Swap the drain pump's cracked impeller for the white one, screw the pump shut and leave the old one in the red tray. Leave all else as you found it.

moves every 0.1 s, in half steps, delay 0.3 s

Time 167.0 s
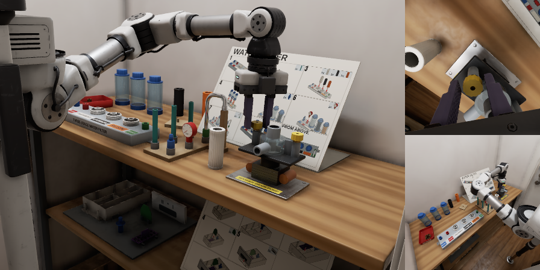C518 R535560463500600500590500543035e460512514

R500500500500382500500e500500500
R500498500500380500500e501502502
R500500500500380500500e498500501
R500500500500382500500e498502501
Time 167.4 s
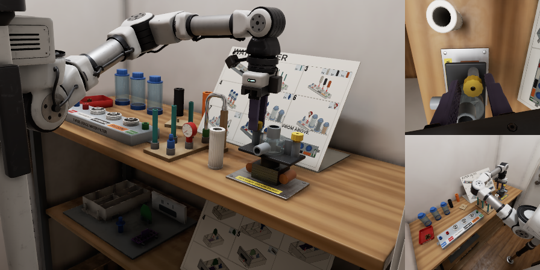C518 R536560463500600500529500596035e460511513

R500500500502382499500e499496498
R500500500502382499500e501504502
R500500500500382500500e498498501
R500500500499382498500e502508503
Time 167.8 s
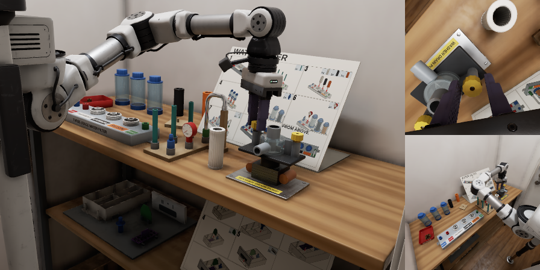C518 R535560463500600500448500585035e460511514

R500498500500382500500e500500500
R500500500500390500500
R500500500500404500479
R500500500500440500500
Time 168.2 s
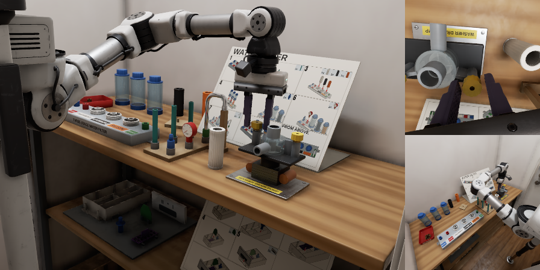C518 R535560463501600500402501519035e460512514

R500500500500474500500
hold
hold
hold
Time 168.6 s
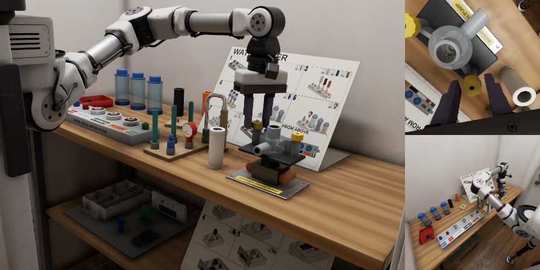C518 R535560463500600500406500466035e459508513

hold
hold
hold
R499500498500528500500
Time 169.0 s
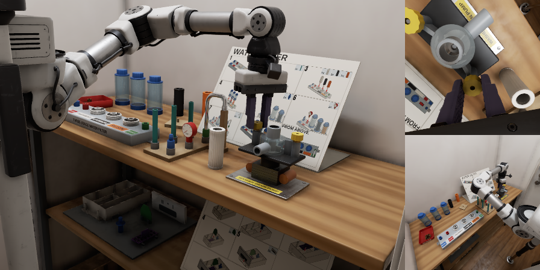C518 R536560463500600500407500463024e459508512

R500500500500560500500
R500500500500590500500
R498500501500606500500e513538510
R498500501500616500500
R500500500500618500500
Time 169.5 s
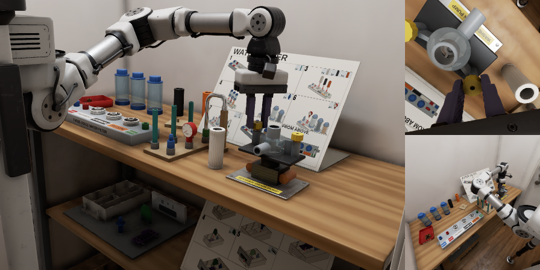C518 R536560463500600500401500489024e460511513

R500500500501618502500
R500500500500618500500
R498500501500618500500e502514503
R498500501501618502500e502502499
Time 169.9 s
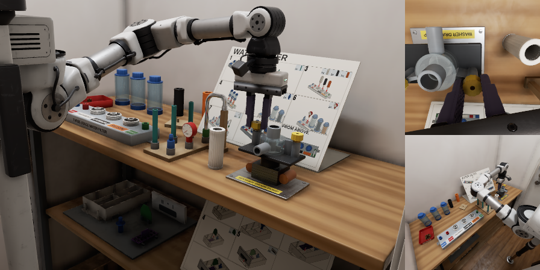C518 R536560463500600500424500565024e463518515

R498500501500618500500
R500500500500620500500e502498499
R500500500501620502500
R500500500500618500500e503506500
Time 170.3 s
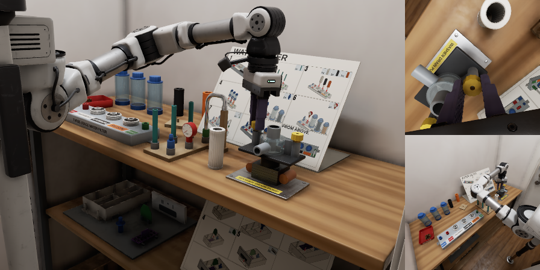C518 R536560463500600500496500600024e463521516

R498500501501618502500e499494498
R498500501501618502500
R498500501500618500500e500500500
R500500500500620500500e497492500
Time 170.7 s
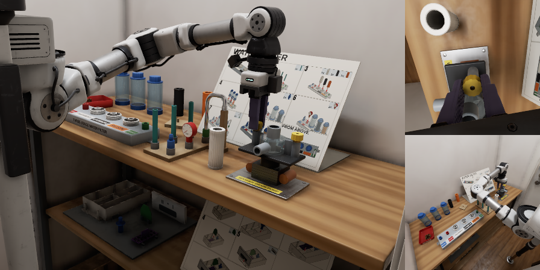C518 R536560463500600500572500570024e464521516

R500500500500620500500
R500500500500618500500e499494498
R498500501500618500500e499494498
R498500501502618499500
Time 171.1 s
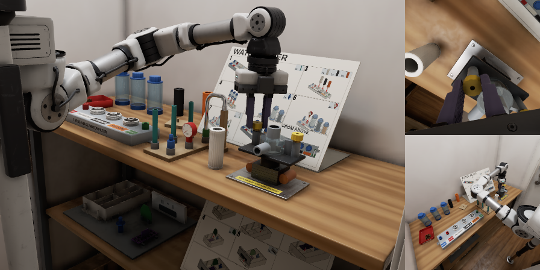C518 R536560463500600500600500493024e464521516

R498500501500620500500e503506500
R500500500500618500500e499496498
R500500500500610500500
R498500501500594500510
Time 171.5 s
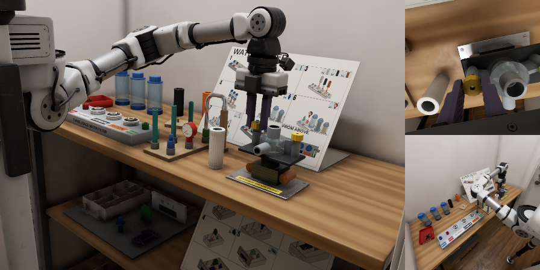C518 R536560463500600500562500422024e464521516

R498500501500560500500
R498498501500526500500
hold
hold
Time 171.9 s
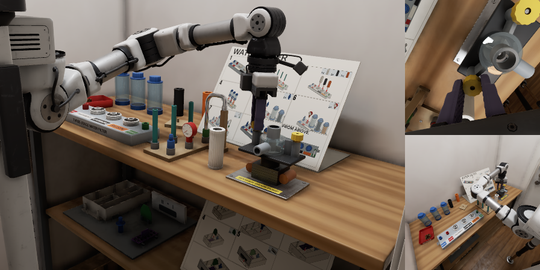C518 R536560463500600500495500400024e464523516

hold
hold
hold
hold
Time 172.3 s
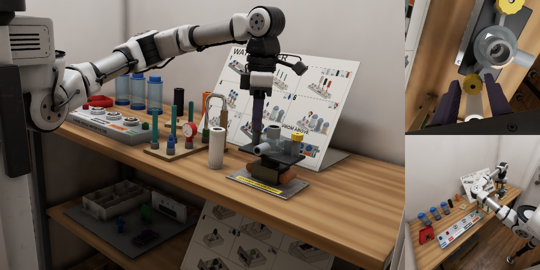C518 R535560463500600500490500401034e464523516

R502502499500472500500
R500502500500442500500
R500500500500412500500
R499498498500394500500
R500498500500384500500
R500500500500382500500
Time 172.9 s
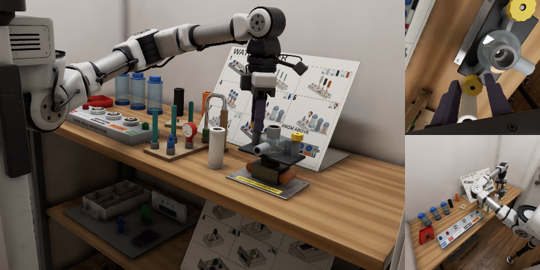C518 R535560463500600500516500401034e463520515

R500500500500382500500
R499500498500382500500
R500500500500380500500e495484496
R500500500500380500500e497494500
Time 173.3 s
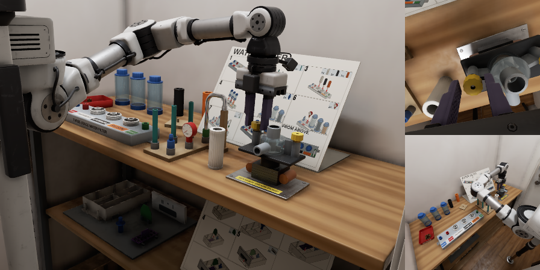C518 R535560463500600500583500444034e461514514

R501500502499382498500e502510503
R500500500502382499500e498502501
R500500500500382500500e501504502
R499500498500382500500e500500500
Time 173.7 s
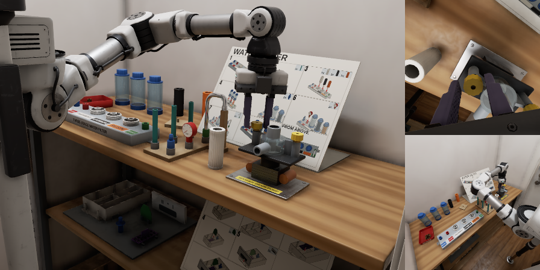C518 R535560463500600500597500524034e460512514

R500500500500382500500e497496500
R500500500500382500500e500502500
R500500500500380500500
R500502500500380500500e501504502
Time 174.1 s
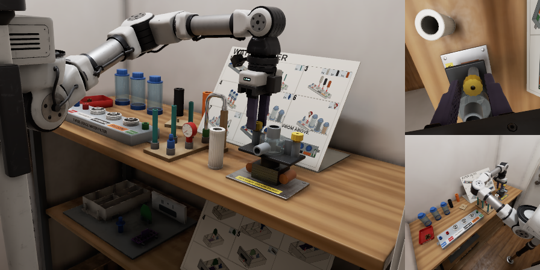C518 R535560463500600500557500582034e461512514

R500500500502382499500e500498500
R502500499502382499500e501504502
R500500500500382500500e500500500
R500500500500382500500e500500500
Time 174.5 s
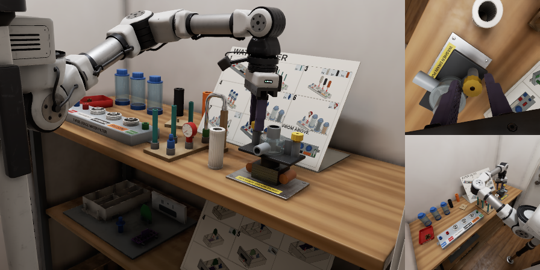C518 R535560463500600500476500597034e460511513

R500500500500382500500e500500500
R500500500500382500500e498492497
R500500500500390500500e501504502
R501498502500404500480e501504502
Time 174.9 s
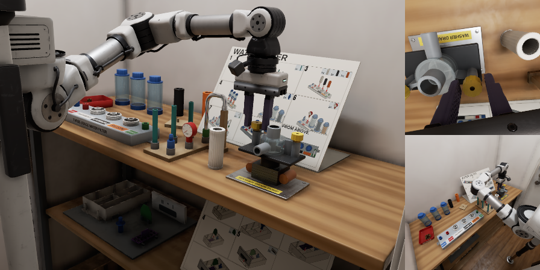C518 R535560463500600500408500539034e460511514

R500500500500440500500
R500500500500474500500
hold
hold
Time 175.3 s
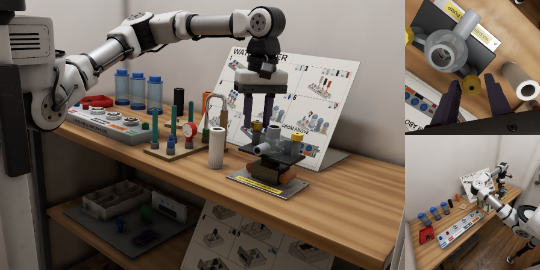C518 R536560463500600500403500474034e460512514

hold
hold
hold
R500500500500528500500
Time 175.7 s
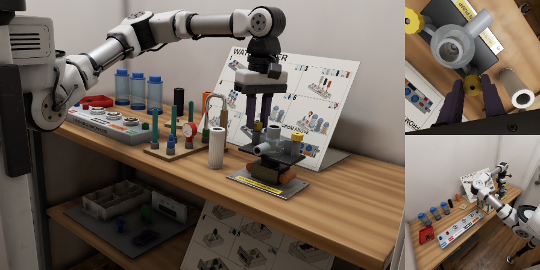C518 R536560463500600500407500463024e460511513

R500500500500558500500
R500500500500588500500
R498500501500606500500e512536509
R498500501500618500500
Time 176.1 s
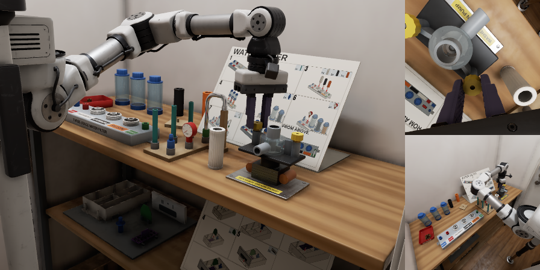C518 R536560463500600500402500481024e461513514

R500500500500620500500
R500500500500618500500
R500500500500618500500e500502500
R498500501500618500500
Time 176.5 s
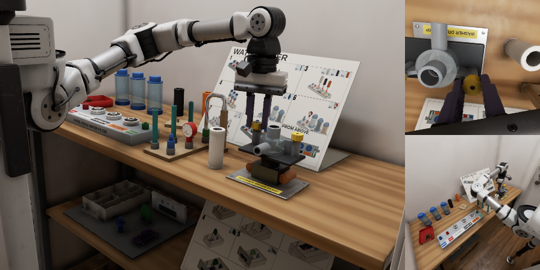C518 R536560463500600500417500556024e463519515

R498500501500618500500e497494500
R498500501500618500500e502498499
R500500500500620500500
R500500500500620500500e500502500
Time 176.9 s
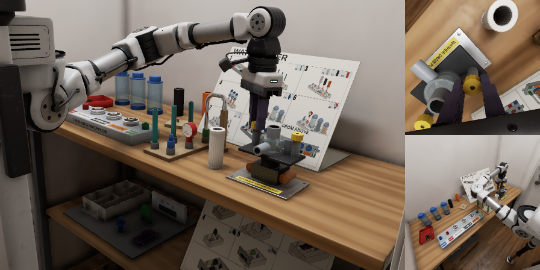C518 R536560463500600500476500597024e463520515

R498500501500618500500e497494500
R498500501500618500500
R498500501500618500500e500498500
R500500500500618500500e497494500
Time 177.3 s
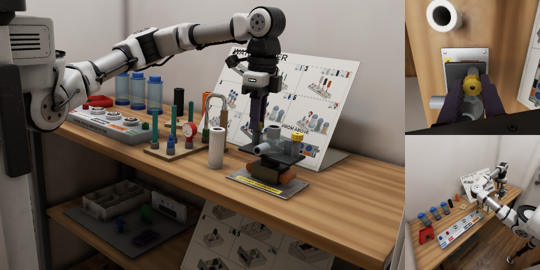C518 R536560463500600500556500583024e464521515

R500500500500618500500
R498500501500620500500e499494498
R498500501500620500500
R498500501500618500500e501506502
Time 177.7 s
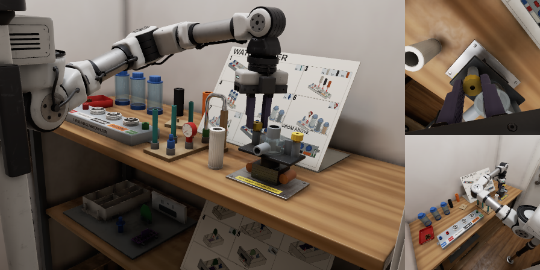C518 R536560463500600500599500515024e463520515

R500500500500618500500e500498500
R500500500500618500500
R500500500500618500500e497496500
R498500501500610500500e494490499
